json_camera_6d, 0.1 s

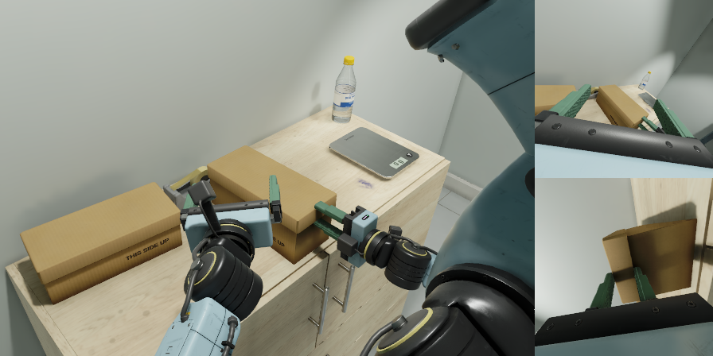R 113 79 988, -70 -40 59, 2 82 58, 35. L -51 16 720, 0 -52 85, 99 -11 -6, 110. Camera 782, 2 -79 -61
{"right": {"position": [0.113, 0.079, 0.988], "rotation": [0.711, -0.415, 0.568, 0.017, 0.817, 0.576], "gripper": 0.035}, "left": {"position": [-0.051, 0.016, 0.720], "rotation": [-0.124, -0.847, -0.517, 0.992, -0.106, -0.064], "gripper": 0.110}}

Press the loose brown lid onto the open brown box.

{"right": {"position": [0.114, 0.084, 0.990], "rotation": [0.710, -0.411, 0.571, 0.000, 0.812, 0.584], "gripper": 0.027}, "left": {"position": [-0.051, 0.016, 0.720], "rotation": [-0.124, -0.847, -0.517, 0.992, -0.106, -0.064], "gripper": 0.110}}
